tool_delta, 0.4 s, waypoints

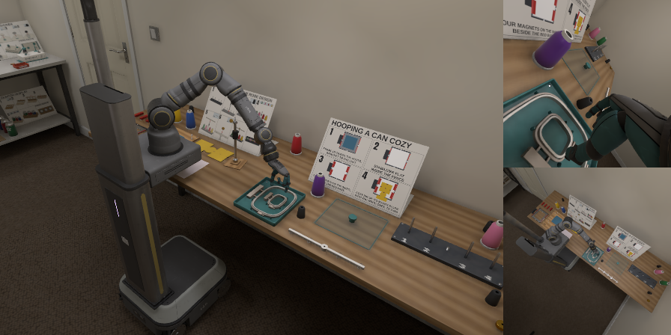R 125 841 1140, -12 98 -15, 78 0 -62, 37, tips 13 5 105, 13 73 106, 5 36 62. Base. Camera 1706, 1 55 84, 100 -2 0

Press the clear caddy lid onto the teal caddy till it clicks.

R500500499500500500503t500496500i501505500m500501510
